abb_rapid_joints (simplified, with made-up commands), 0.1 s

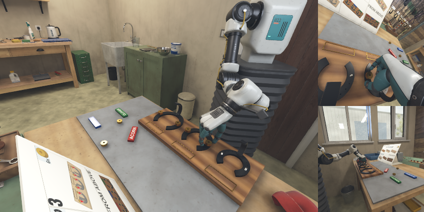R joints 18 3 84 -32 -88 67, 487 -348 53, 0 0 -100, 33 -95 0, 24, tips 14 19 124, 15 73 125, 7 43 67, -10 41 59, -21 39 54. Torso joints 442. Base. Camera 928 -525 447, -87 -3 -50, -7 100 5
MoveAbsJ [18.4,2.9,84.0,-31.9,-88.4,67.3], v10, fine, tool0;
g_MoveTo 23.8;
Set_thumb [13.6,19.0,124.2];
Set_index [15.1,72.8,125.5];
Set_middle [6.8,42.8,66.7];
Set_ring [-9.6,40.7,59.3];
Set_little [-21.3,39.2,53.8];
Set_torso [441.6];
Set_base [0.0,0.0,0.0];

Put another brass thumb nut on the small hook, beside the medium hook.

g_MoveTo 22.0;
Set_thumb [14.6,21.0,124.2];
Set_middle [5.8,42.8,72.7];
Set_ring [-10.6,41.7,63.3];
Set_little [-20.9,39.5,56.0];
Set_base [-0.1,0.0,0.0];
